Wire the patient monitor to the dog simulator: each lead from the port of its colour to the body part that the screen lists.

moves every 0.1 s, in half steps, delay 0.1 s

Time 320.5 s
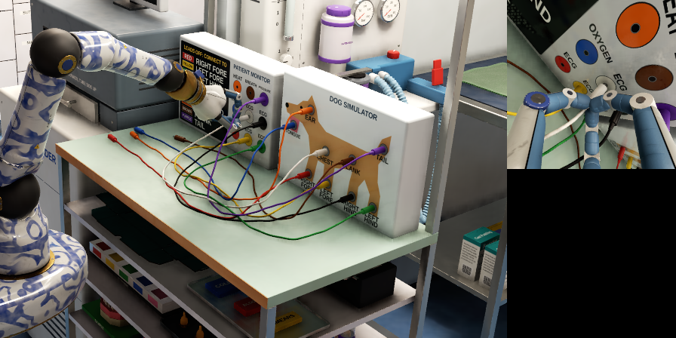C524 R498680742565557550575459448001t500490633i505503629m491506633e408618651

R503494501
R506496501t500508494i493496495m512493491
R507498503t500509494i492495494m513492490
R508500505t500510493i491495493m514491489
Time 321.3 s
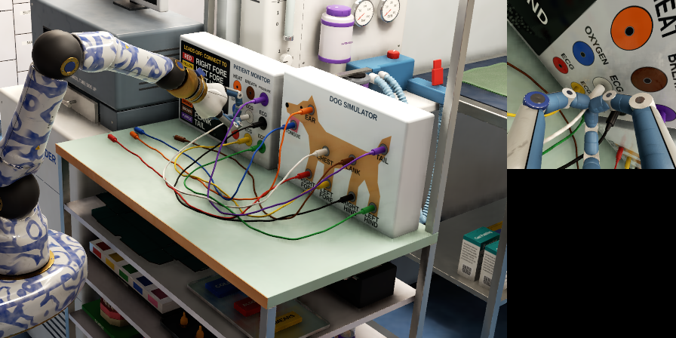C524 R499679742565558550575459449001t500489633i504502629m491505633e410619651

R513500509
hold
hold
hold
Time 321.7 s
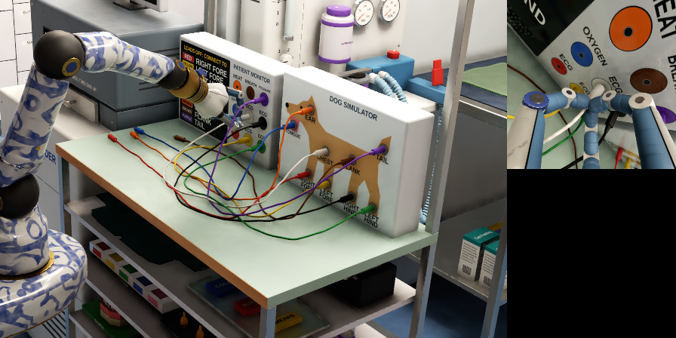C524 R500679743565558550575459448001t500489633i504502629m490505632e411619651

hold
hold
R505502504t500510494i493496495m513493491
R502502503t500508495i495497497m511495493
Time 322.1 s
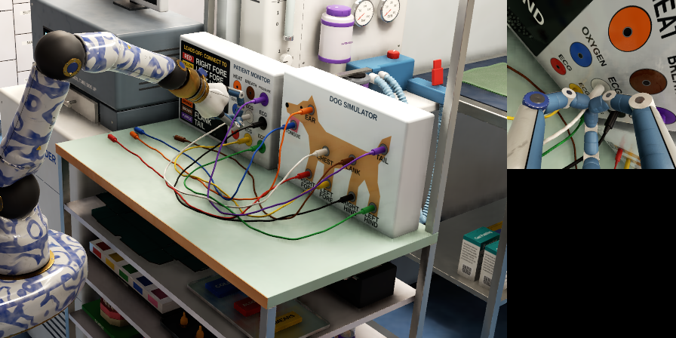C524 R500679743565557550575459448001t500489633i504502629m491505633e411619651

R500500500t500506497i497498499m509496495
R497500499t500505497i498499500m507496496
R497500499i499499500
Rt500504498i499499500m506496496
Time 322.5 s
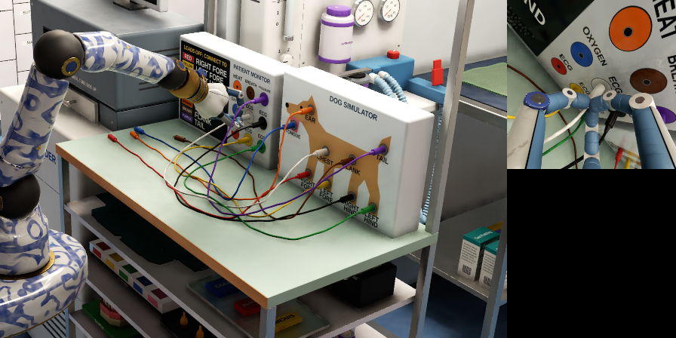C524 R499679743565557550575459449001t500490633i504503630m491506633e410619651

Ri500499500m505497497
Rt500503498
Ri500499500
Rt500500499i503501501m502498498
Rt500495499i508504501m496501498
Rt500491500i511506502m493503499
Rt500491500m492504499
Rt500495500
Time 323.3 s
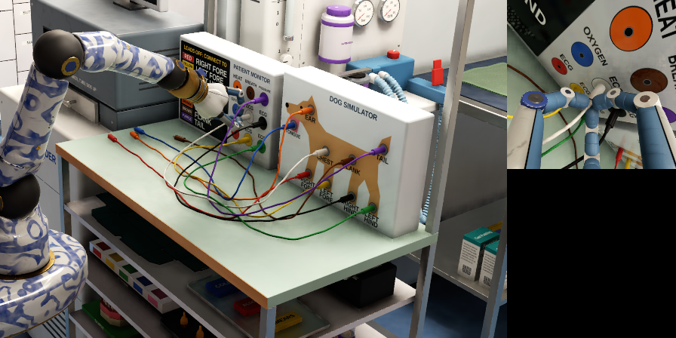C524 R499679743565557550575459449010t500486632i511506631m489507632e410619651

hold
Ri501501500m499500501
hold
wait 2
R498498497
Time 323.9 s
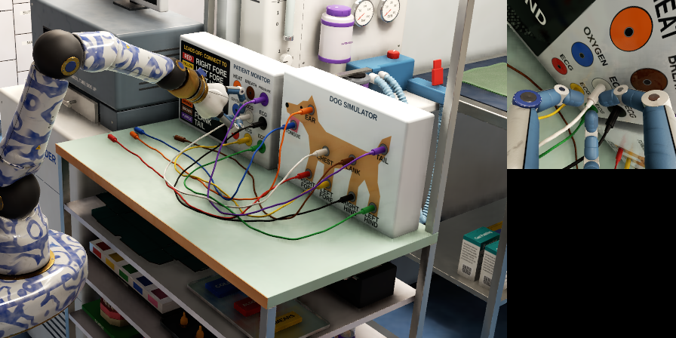C524 R499679743565557550575459449022t500481632i516509633m483509633e410619651

R494496494
R489494493500498500500
R486492492497496499500
R483492492496488500500
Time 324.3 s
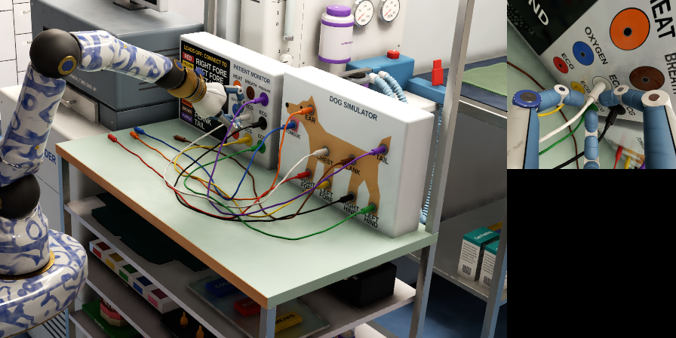C524 R498679742565557550576459449022t500481632i516509633m483509633e408618650

R480492491494480501500
R476490489493472500500e551538419
R471490492491468501500
R467490497491466501500
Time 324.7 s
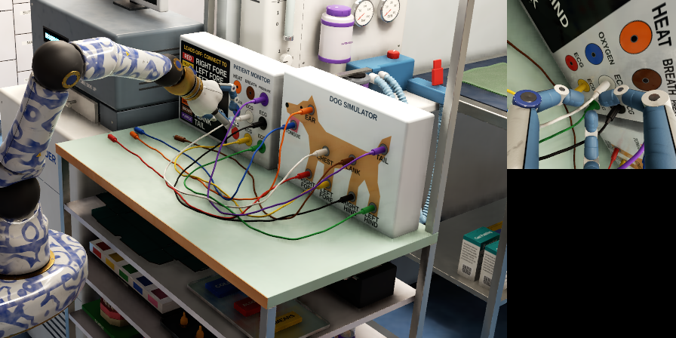C524 R493677740557560556582457462022t500481632i516509633m483509633e413622638

R463494504491464501500
R461500510491464501500
R460504515489464502500
R460508523489464502500
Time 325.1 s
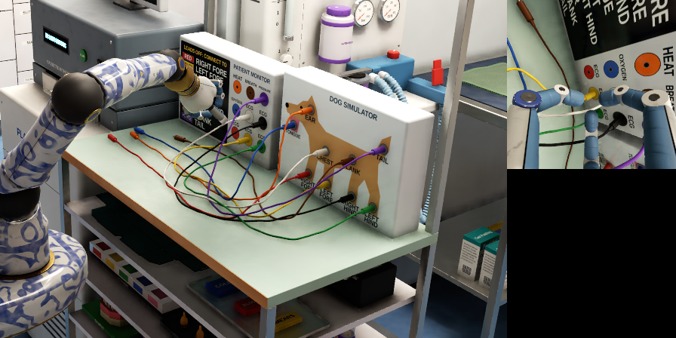C524 R485676740541565564589455488022t500481632i516509633m483509633e425633626

R461510529489466502500
R465514531489466502500
R469516534491466501500e553540524
R474518533491466501500e552540531
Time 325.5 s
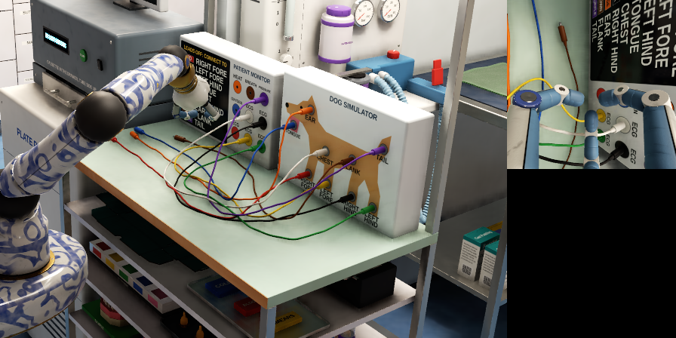C524 R476678746523571567589457516022t500481632i516509633m483509633e436642627

R475520535489466502500e549536540
R476522536488466500500
R478524537490464499500
R483526537491466501500
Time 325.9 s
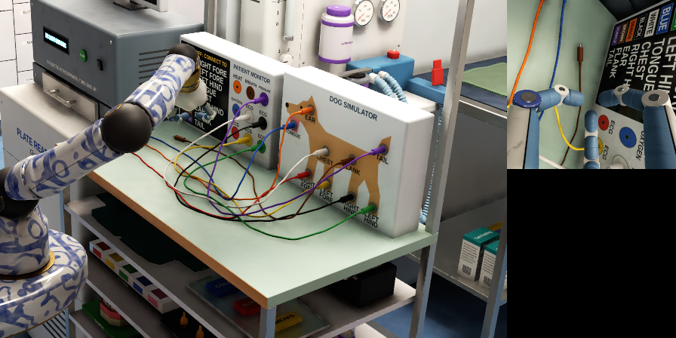C524 R470682753507575566583459539022t500481632i516509633m483509633e446650635

R485528536489466502500
R488528533489466502500
R491528531491466501500
R495526527490466499500
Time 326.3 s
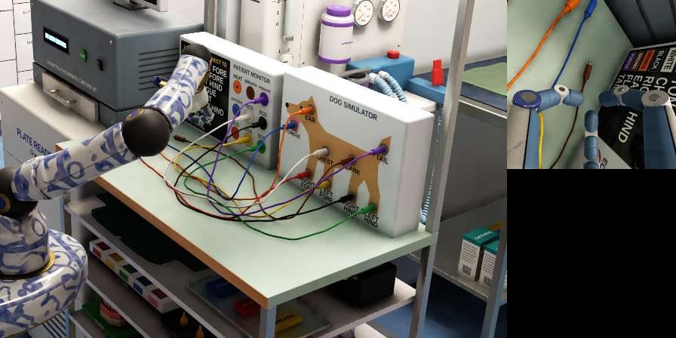C524 R466689761487581558567464565022t500481632i516509633m483509633e454657648

R496526524490466499500e517532565
R499524522490466499500e513532565
R502520518490468499500
R500518514491472501500
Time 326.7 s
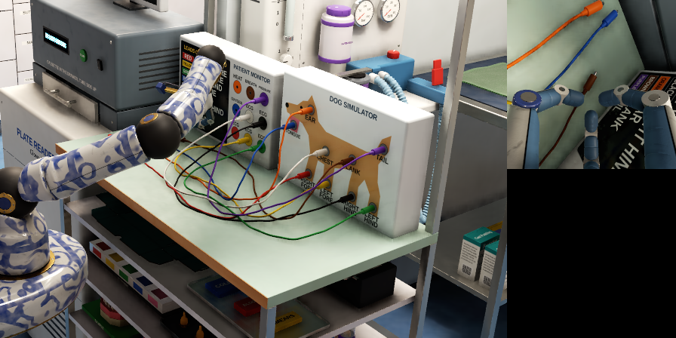C524 R465695766473584546547470583022t500481632i516509633m483509633e458664662

R502516511493478500500
R503512508494486499500
R500508504497494499500
hold
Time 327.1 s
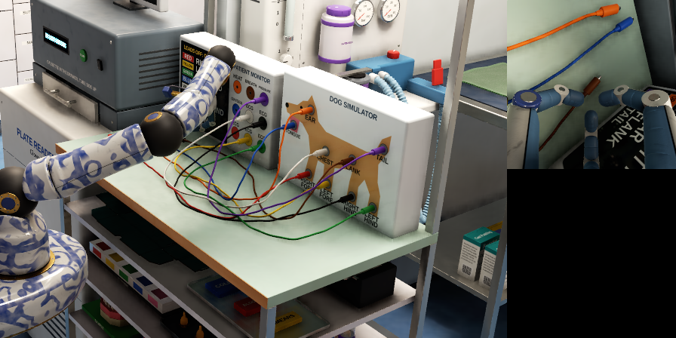C524 R465699769465587536532475591022t500481632i516509633m483509633e458667673

hold
hold
R495506508
R492516514
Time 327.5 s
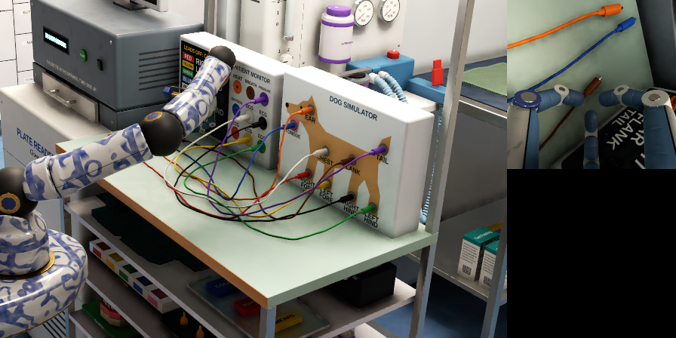C524 R465699769465587535531475592022t500481632i516509633m483509633e458667673

R491528513
R495536508500502500500
R498532504
R498524501
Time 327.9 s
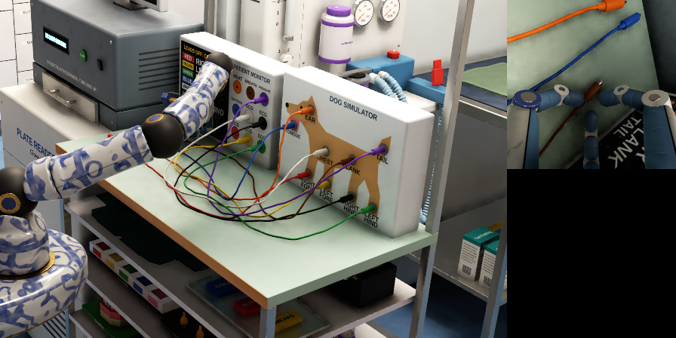C524 R463705771465587535532475592022t500481632i516509633m483509633e458669674

R500512500e505512497
Rt500503500i498498500m502499500
R500506500t500504500i496498500m504497500
R500508500
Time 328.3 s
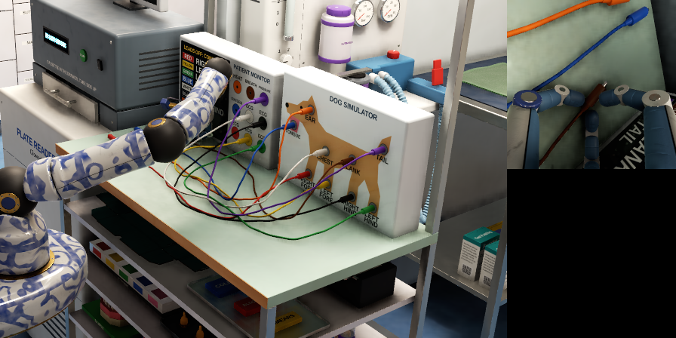C524 R463708772466587536532475591021t500482632i517510632m485510632e459671674

R502508499t500504500m504497500
Rt500499500i500501500m504498500
Rt500502498i495498497m504498497
R503508501i494497497
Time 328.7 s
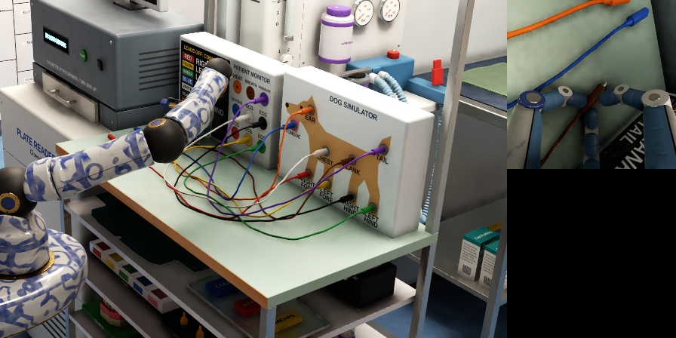C524 R463708771465587536532475591015t500485632i517509632m489506632e459671673

R502506499
R502506499i497498500m501499499
R502504499
R503502501t500503500i498499502m502498499
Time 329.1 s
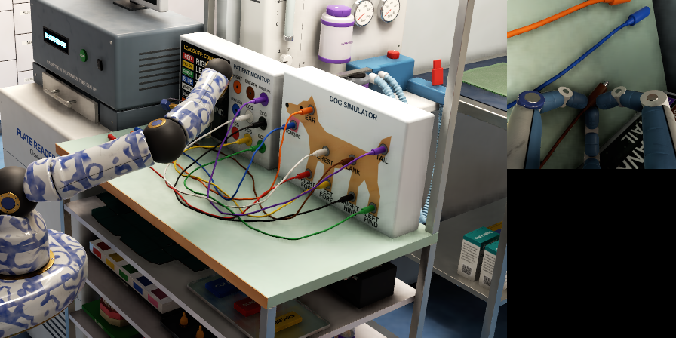C524 R463708771465587536532475591011t500486631i513507629m491506630e459671673

R501500502t500503499i498499501m503497498
R500496500t500504498i497499501
R498492501t500506497i496498500m505496497
R498486501i495497499m506495496
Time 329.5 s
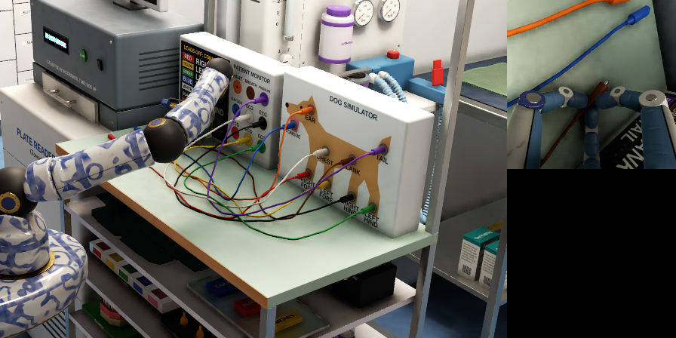C524 R464708771465587536532475591010t500486632i513507630m491506631e459670673

R500482500t500506497i495496498m507495495
R500478500t500506497i493496496m508495494
R500476500t500507496i493496495m509494493
R500480500t500507496i494497496m509493492
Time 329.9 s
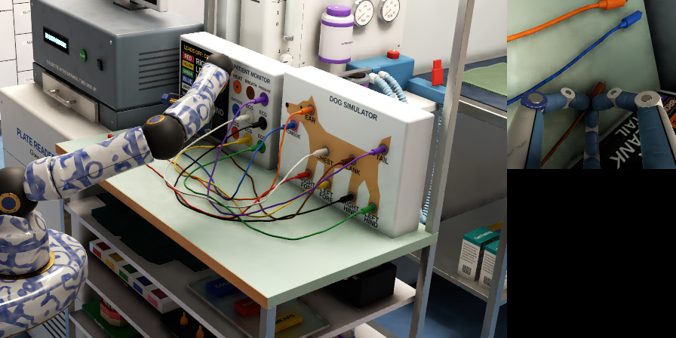C524 R464704771465587536532475591004t500489631i508504629m492506631e458669674

R500488500t500508496i494497497m510493492
Rm511492491
Rt500509495i493497496m512491490
hold
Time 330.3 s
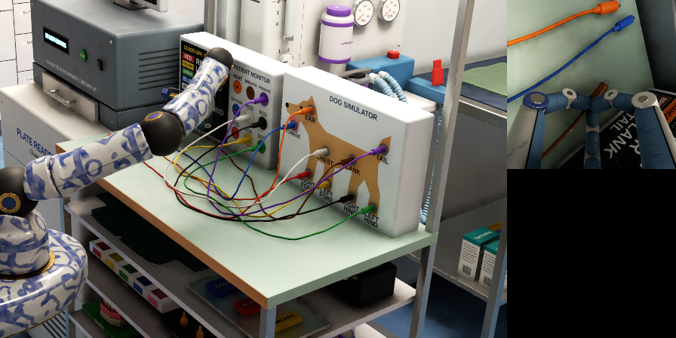C524 R463701771465587536532475591001t500490632i506503628m493506632e458667675

Rt500506496i496498498m509493493
R500502496504504502500t500505497i497499499m507494494
R499504491506506506500t500504498i499500500m506494496
R500510488510510508500t500503499i500500501m505495497
R501516490514514510500i501501501m504496497
